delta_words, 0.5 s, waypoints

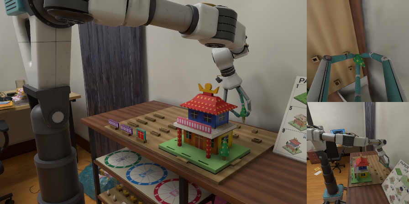R 394 355 1069, 38 92 9, 93 -38 -4, 28, tips 0 -20 199, 17 9 200, -18 11 199. Base. Camera 432, -1 26 97, 100 4 0

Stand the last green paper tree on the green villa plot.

R left 201 up 48 near 32 cw 21 tipleft 2 close 15t500504499i492497498m508495498
